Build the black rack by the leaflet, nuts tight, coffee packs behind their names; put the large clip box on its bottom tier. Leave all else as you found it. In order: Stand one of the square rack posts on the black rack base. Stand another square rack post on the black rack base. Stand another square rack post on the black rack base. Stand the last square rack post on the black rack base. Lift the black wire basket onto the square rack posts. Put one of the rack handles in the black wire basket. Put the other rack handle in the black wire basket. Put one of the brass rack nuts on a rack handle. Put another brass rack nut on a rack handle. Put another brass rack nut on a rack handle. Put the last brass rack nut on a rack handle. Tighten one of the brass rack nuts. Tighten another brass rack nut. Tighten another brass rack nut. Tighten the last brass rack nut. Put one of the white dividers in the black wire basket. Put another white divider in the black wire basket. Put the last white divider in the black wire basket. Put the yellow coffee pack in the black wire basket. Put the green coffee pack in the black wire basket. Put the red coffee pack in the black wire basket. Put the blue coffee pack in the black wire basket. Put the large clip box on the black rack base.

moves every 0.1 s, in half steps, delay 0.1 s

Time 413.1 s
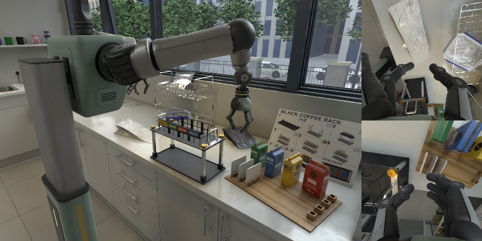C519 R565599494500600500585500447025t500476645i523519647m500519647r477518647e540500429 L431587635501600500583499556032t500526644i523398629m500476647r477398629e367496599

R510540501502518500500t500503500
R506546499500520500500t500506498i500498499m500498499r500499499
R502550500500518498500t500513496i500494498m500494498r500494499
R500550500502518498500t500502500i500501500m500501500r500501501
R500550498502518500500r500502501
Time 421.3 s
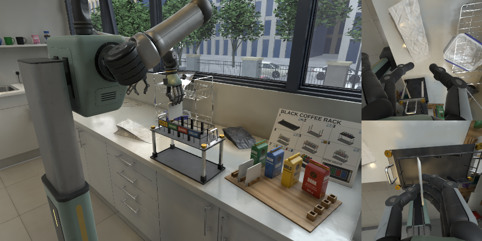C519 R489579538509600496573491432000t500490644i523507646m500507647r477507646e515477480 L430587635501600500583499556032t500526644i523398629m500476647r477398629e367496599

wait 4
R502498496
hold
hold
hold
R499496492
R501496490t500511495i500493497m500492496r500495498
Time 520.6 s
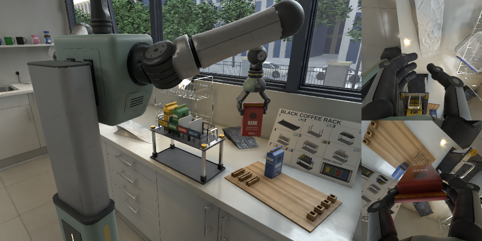C519 R575576488500600500401500511079t500449645i523546647m500546647r477545647e567488417 L425587612499600500572500569021t500520645i523482646m500482647r477482647e371492565

R410458540500470500500e477456549 L498498498
R408456542500470502500e470446552
R410456540500470502500e466450552
R412458538500470502500e468464552
R410458540500470500500e468468556
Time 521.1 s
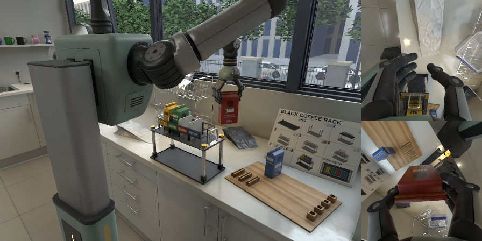C519 R548564501500600499402500480079t500449645i523546647m500546647r477545647e560475429 L425587612499600500572500569021t500520645i523482646m500482647r477482647e371492565

R410458540500472500500e464468556
R412458540500472502500e458466555
R410458540500470502500e443452551
R412460538500470502500e439454549
R419472533500470500500e451472548
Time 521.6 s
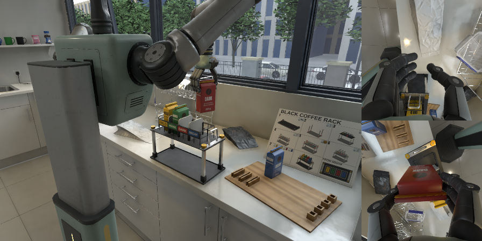C519 R524553512500600499412499453079t500449645i523546647m500546647r477545647e548464443 L425587613499600500572500569021t500520645i523482646m500482647r477482647e371492565

R435494527502470500500e465490544
R462534516502470502500e488514540
R485566506500474502500e512538539
R500566498500482502500e517538530
R502548496
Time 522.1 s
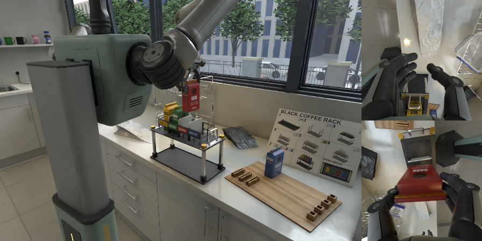C519 R509558519500600499428499431079t500449645i523546647m500546647r477545647e541464455 L425587613499600500572500569021t500520645i523482646m500482647r477482647e372492565

R499524494502496500500
Ri500491500r500494500
Rr500496500
hold
R502500498
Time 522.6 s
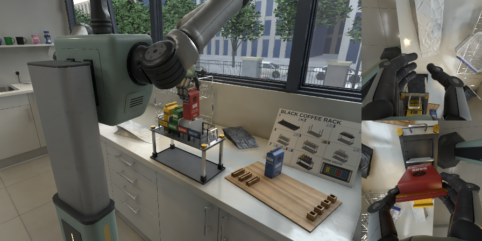C519 R508565519500600499431499427079t500450645i523546647m500547646r477537647e543467457 L425587612499600500572500569021t500520645i523482646m500482647r477482647e371492565

R502518502498502500500
R499540506496502500500r500500499
R496560504
R498572500
R500576496
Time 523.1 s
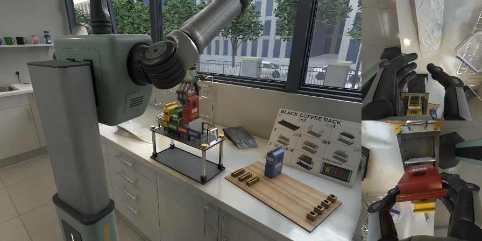C519 R508573521499600497431497428079t500450645i523546647m500547646r477536646e543472462 L425587613499600500572500569021t500520645i523482646m500482647r477482647e371492565

R499570494e507538525
R501550494e502528520
R500532496t500512500i500492500m500490500e502520514
R500514496t500504500i500497500m500497500e501512508
Rt500499500i500501500m500501500e500504504
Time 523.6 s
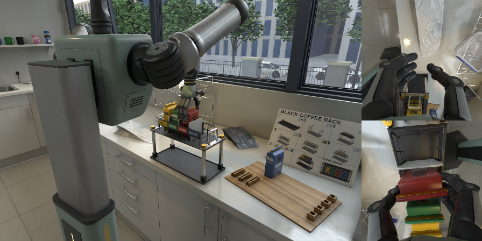C519 R508589521499600497431498428079t500450645i523546647m500547646r477536646e545481468 L425587613499600500572500569021t500520645i523482646m500482647r477482647e371492565

Rr500501500
R500502496i500501500m500501500r500502500
Rt500499500i500501500m500501500
Rt500498500i500503500m500503500r500504500
Rt500494500i500507500m500506500r500509500
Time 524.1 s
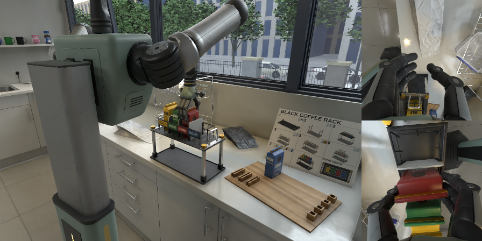C519 R508590521499600497431498428083t500448645i523547647m500549646r477537646e545481468 L425587613499600500572500569021t500520645i523482646m500482647r477482647e371492565

Rt500490500i500510500m500509500r500516501
Rt500493500r500517501
Rt500497500i500504500m500504500
Rm500501500
Rt500501500
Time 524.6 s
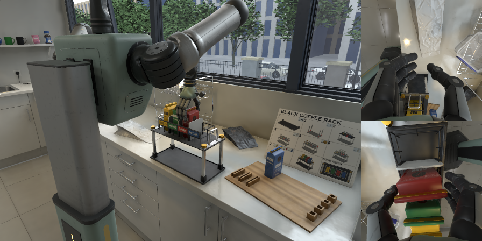C519 R508590521499600497431498428099t500440645i523557647m500557647r477555647e545481468 L425587613499600500572500569021t500520645i523482646m500482647r477482647e371492565

hold
R500496496
R500476496
R500454496
R500442496
R502438496t500498500i500502500m500501500r500502500
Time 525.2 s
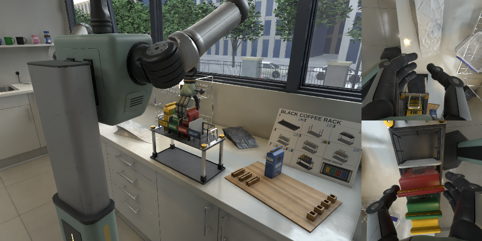C519 R508585521499600498431498428098t500441645i523557647m500557647r477556647e545478466 L425587613499600500572500569021t500520645i523482646m500482647r477482647e371491565

R504432498500502502500t500497500i500503500m500503500r500504500e491464477
R513436494r500503500
R543468485500504500500
R574508478500504500500
R593530471500504500500
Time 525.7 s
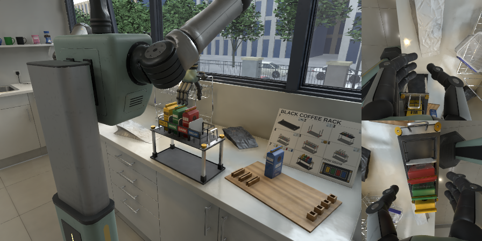C519 R510571520499600498430498429103t500439645i523559647m500560647r477559647e545471458 L425587613499600500572500569021t500520645i523482646m500482647r477482647e371492565

R597536469500504500500
R597536469502504500500
R595536469502504498500e542542461
R593536469502504498500
R591534472500504498500e533542468
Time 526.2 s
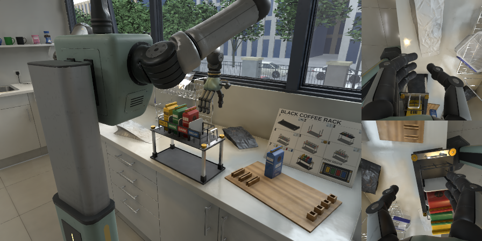C519 R538580513498600499427498432103t500439645i523559647m500560647r477559647e557479446 L425587613499600500572500569021t500520645i523482646m500482647r477482647e371492565

R595534471500506498500e531546470
R595536471e525540473
R595536469502504500500e523540473
R593534471502506498500e521544475
R595536469e516538482
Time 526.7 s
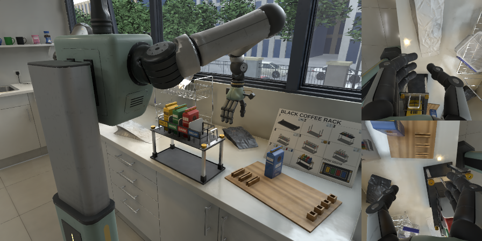C519 R562589506498600499425498434103t500439645i523559647m500560647r477559647e565490436 L425587612499600500572500569021t500520645i523482646m500482647r477482647e371492565

R593534471502504498500e513538490
R593534471502504498500e511540495
R593536471502504500500e508538503
R594536473502504500500e507542509
R593536471502506498500e506546515
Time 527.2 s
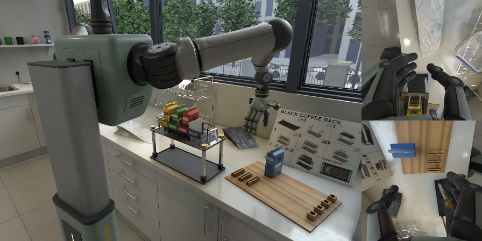C519 R588599499499600500422499438103t500439645i523559647m500560647r477559647e569500432 L425587612499600500572500569021t500520645i523482646m500482647r477482647e371492565

R579540473e502542520
R562544479502504498500e499542526
R535544488e497542527
R509540495500502498500
R498524500
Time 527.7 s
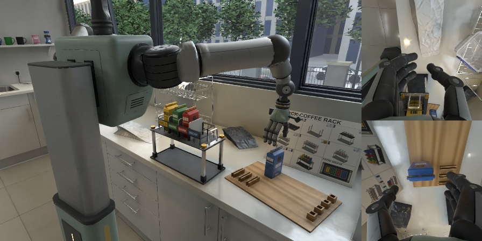C519 R610611493499600501419499441103t500439645i523559647m500560647r477559647e570512436 L425587612499600501572500569021t500520645i523482646m500482647r477482647e371492565

hold
hold
hold
hold
hold
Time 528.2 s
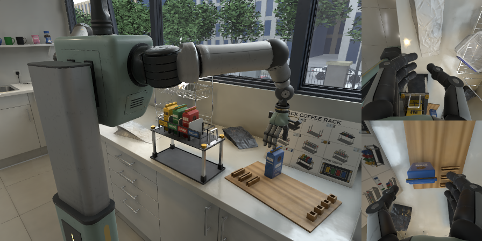C519 R610616493499600501419500441103t500439645i523559647m500560647r477559647e570514436 L425587612499600500572500569021t500520645i523482646m500482647r477482647e371492565

hold
R496498498
hold
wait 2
R496522498500504500500
R496546498500508500500
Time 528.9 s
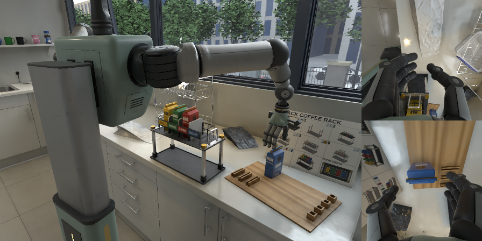C519 R610616493500600501419500442103t500439645i523559647m500560647r477559647e570514436 L425587612499600500572500569021t500520645i523482646m500482647r477482647e371492565

R496560498
R498562498
R498552498
R498536498
R498518498
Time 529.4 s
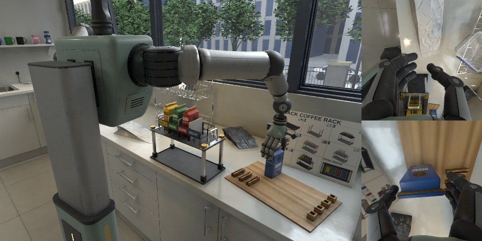C519 R610631493499600500417499444103t500439645i523559647m500560647r477559647e569522440 L425587612499600500572500569021t500520645i523482646m500482647r477482647e371492565

hold
hold
Rt500503500i500499500m500498500r500499500
R498498498500502500500t500507500i500496500m500495500r500496500
Rt500510500i500492500m500491500r500492500
Rt500511500i500490500m500489500r500490500
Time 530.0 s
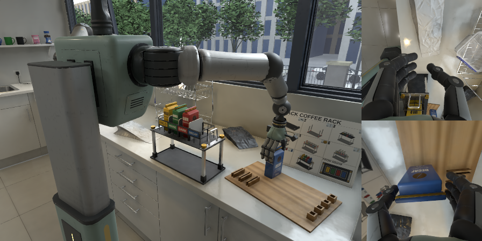C519 R610633493499600501417500445100t500441645i523558647m500558647r477559647e569524441 L425587612499600500572500569021t500520645i523482646m500482647r477482647e371492565

Ri500489500m500488500r500489500
Rt500501500i500489500m500488500r500489500
Rt500492500i500489500m500499500r500489500
Rt500498500i500501500m500499500r500501500
Rt500509500i500501500m500498500r500501500
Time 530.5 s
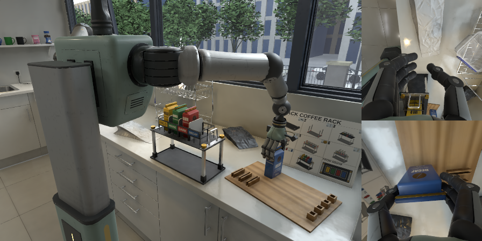C519 R609633493499600501416500445082t500446645i523545647m500546647r477545647e569524441 L425587612499600500572500569021t500520645i523482646m500482647r477482647e371492565

Rt500519500i500501500m500493500r500500499
R498496496t500517500i500494500r500494500
R498484496t500517499i500488499m500486499r500487499
R498472498i500487499m500485499r500486499
R498468500
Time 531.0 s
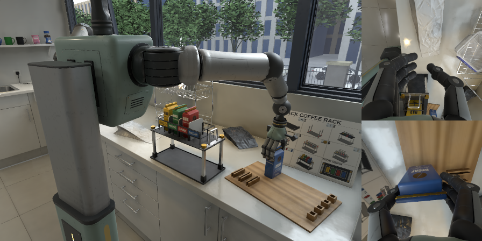C519 R610632493499600500416500445079t500449645i523546647m500546647r477546647e569524440 L425587612499600500572500569021t500520645i523482646m500482647r477482647e371492565

R498470498t500517499i500489499m500487499r500489499
R498478496t500518499i500490499
hold
hold
hold
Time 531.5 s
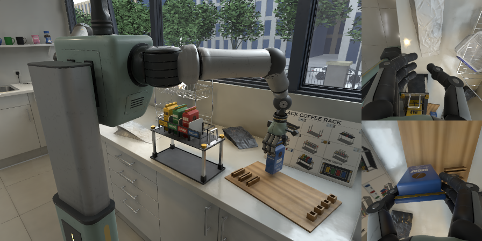C519 R610627493499600501416500445079t500448645i523544647m500545647r477544646e570520438 L425587612499600500572500569021t500520645i523482646m500482647r477482647e371492565

R498472500
R498442498
R498414498
R498396496
R498388498
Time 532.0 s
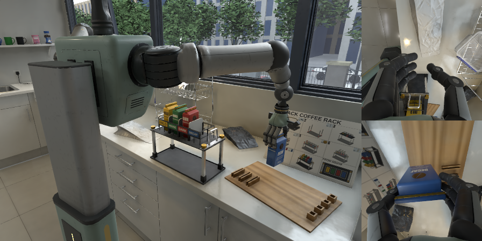C519 R610614493500600501416500445079t500448645i523544647m500545647r477544646e570515436 L425587612499600500572500569021t500520645i523482646m500482647r477482647e371492565

R494390499
R488394499e492444503
R478404502
R464416506e490450499
R450430504498498500500e487452495
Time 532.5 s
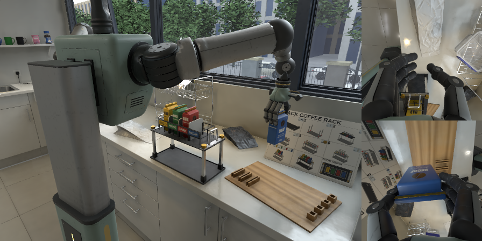C519 R607586494500600501416500445079t500448645i523544647m500545647r477544646e569500431 L425587612499600500572500569021t500520645i523482646m500482647r477482647e371492565

R434440507500494500500e487452493
R421452511500494500500e489462493
R407464514500494502500e488464497
R397472516498494502500e486466504
R393476516498492502500e489474507
